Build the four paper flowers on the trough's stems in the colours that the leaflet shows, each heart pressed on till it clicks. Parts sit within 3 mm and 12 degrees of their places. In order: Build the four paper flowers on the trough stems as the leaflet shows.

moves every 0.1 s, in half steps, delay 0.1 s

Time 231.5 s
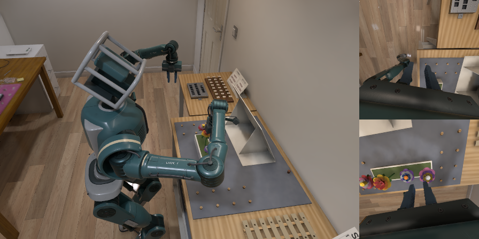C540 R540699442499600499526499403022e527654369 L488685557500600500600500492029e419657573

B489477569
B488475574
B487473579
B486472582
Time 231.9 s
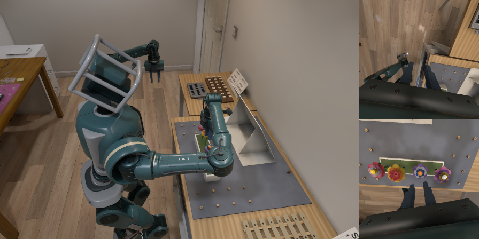C540 R535699454499600499544499410022e536654380 L461685557500600500599500511029e391657559

B486472584
B486472585
B487472585
B487472583
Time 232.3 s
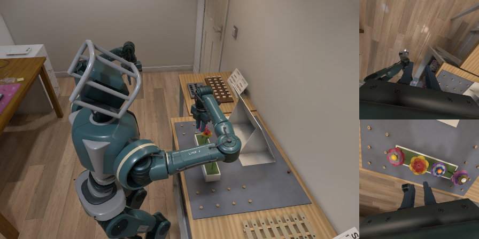C540 R527699466500600499562499422022e545654396 L433685550500600500595500532029e360657534

B487473581
B487474577
B488476573
B488478567
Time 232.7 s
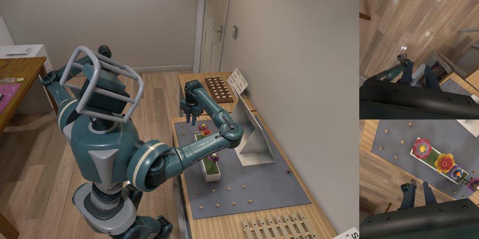C540 R514699478500600499581499441022e550654413 L401685534500600500583500556029e338657504

B489480561
B491482554
B493485546
B494488537
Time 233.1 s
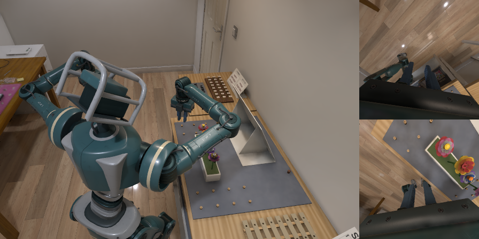C540 R504699484500600499590499457022e550654426 L382685519500600500571500570029e325657477

B495491528
B496494519
B498497509
hold
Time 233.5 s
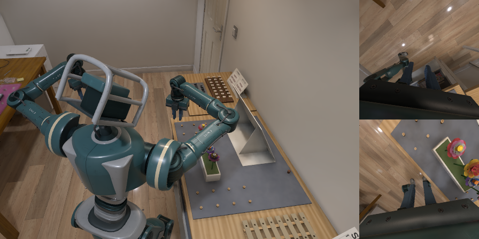C540 R499699486500600499594499465022e550654433 L375685511500600500565500576029e321657464

hold
hold
hold
R509490495500502500505
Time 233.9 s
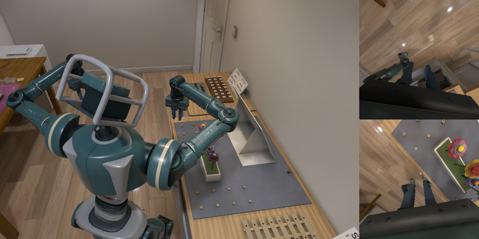C540 R498699487500600499594499465022e550654433 L374685510500600500565500576029e321657464

R522480490503506499500
R549472478505514498500
R572468467508520497500
R586466460508524497500
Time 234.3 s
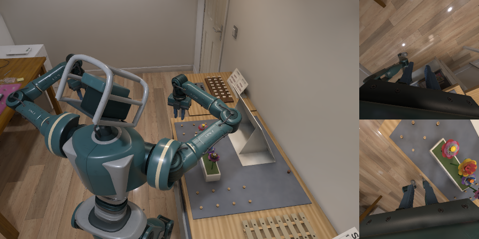C540 R503696484501600501592499461027e553653429 L374685510500600500565500576029e321657464

R591466458509524495500
R593468459507524494500
R593470459507524494500
R593470459507526494500
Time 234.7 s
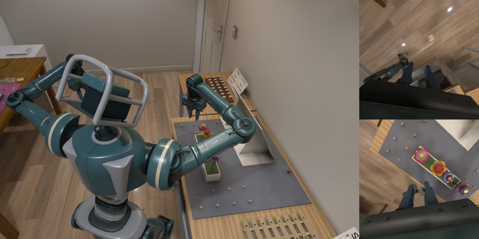C540 R522689476505600507584500446027e562652413 L374685510500600500565500576029e321657464

R593472459507526494500e524494423
R593474459508524493500e519500428
R593476459506524492500e516504430
R593476459506524492500
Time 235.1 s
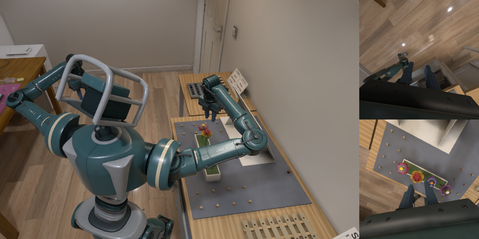C540 R541683467510599511573500431027e568652397 L374685510500600500565500576029e321657464

R596478458506526492500
R595480459506526492500
R597482460506526492500
R597484460504524491500
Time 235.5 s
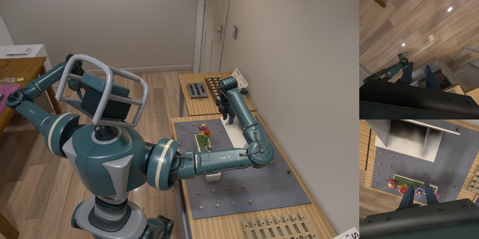C540 R561678458518598513559500419027e570654384 L374685510500600500565500576029e321657464

R597488460504524491500
R596492462504524491500
R598498463504524491500
R598506463504522491500
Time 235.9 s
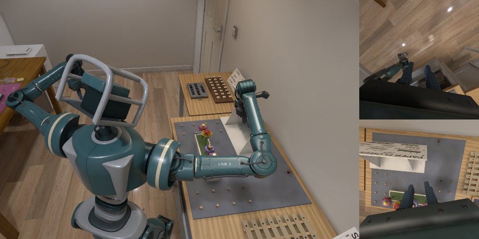C540 R581676450526596512544499410027e570656376 L374685510500600500565500576029e321657464

R599512465501522492500
R597522469501520492500
R596532473501520492500
R592546476501518492500
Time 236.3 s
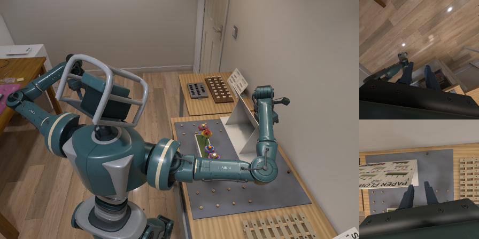C540 R599677443532594509531499405027e570659371 L374685510500600500565500576029e321657464

R585558481503514493500
R578570487502510495500
R574578492502508496500
R567584497500506496500
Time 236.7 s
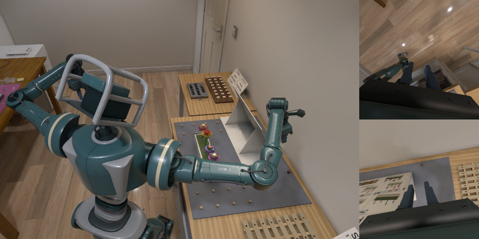C540 R618688438538592507519499402027e569661369 L374685510500600500565500576029e321657464

R559590500500506496500
R553594504
R550598505e504506526 Le501500498
R547600508
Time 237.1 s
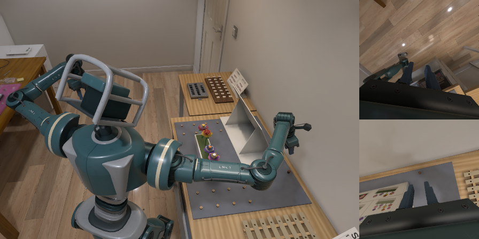C540 R633708437540592504514498401027e570663372 L374685510500600500565500576029e321657464

R544598509503500499500
R540596509
R536586507
R527568508
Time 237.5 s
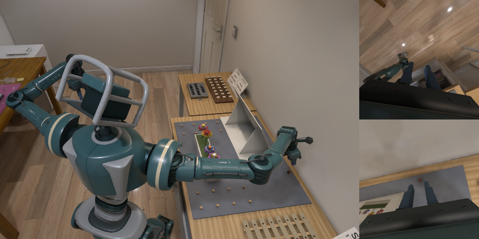C540 R642726437540591504514498401027e570666380 L374685510500600500565500576029e321657464

R516550507
R506530505
R501516503
R499506502
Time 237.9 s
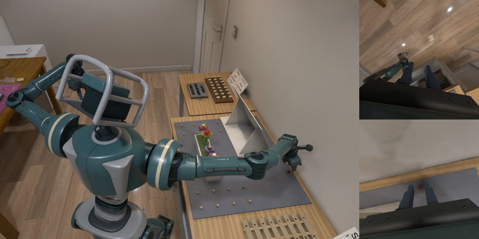C540 R647739438540591505514499401027e570671387 L374685510500600500565500576029e321657464

hold
R499502502
hold
hold
hold
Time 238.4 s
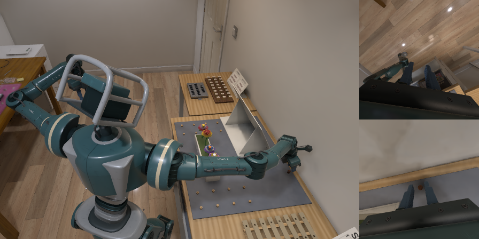C540 R647740438540591505514499401027e570671388 L374685510500600500565500576029e321657464

R500512500
R500522500500502500500
R502526501
R502522501
R500514500
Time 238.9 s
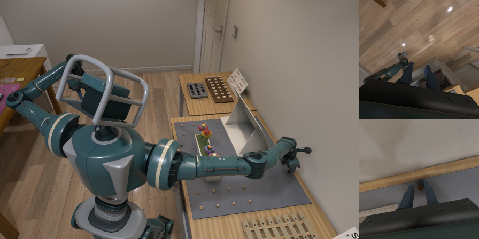C540 R647744438540591505514499401027e570673389 L374685510500600500565500576029e321657464

R500506500
hold
hold
R499500502500500500473
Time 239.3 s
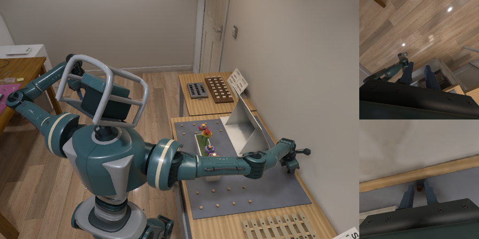C540 R647746438540591505514499401027e569674390 L374685510500600500565500576029e321657464

hold
hold
hold
hold
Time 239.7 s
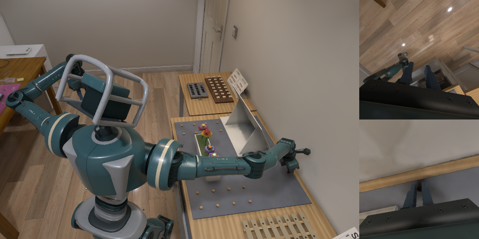C540 R647746438540591505514499401014e569674390 L374685510500600500565500576029e321657464

hold
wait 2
R496484498
R490464498
R478436495
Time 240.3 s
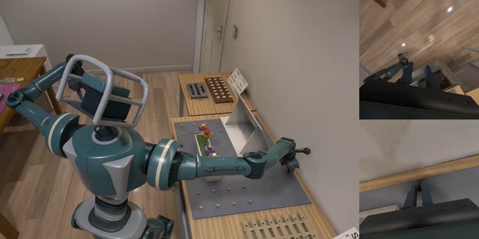C540 R647744439541591505514499401013e570673389 L374685510500600500565500576029e321657464

R466418493
R459404495
R454400495
R452398494
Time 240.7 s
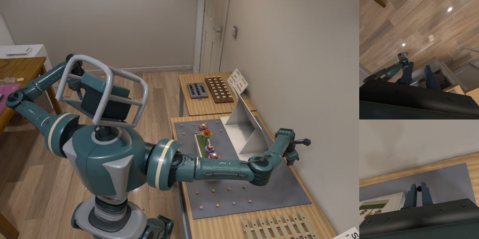C540 R639726438541591505514499401013e570667378 L374685510500600500565500576029e321657464

R450398493
R449400497
R446402498
R441404500
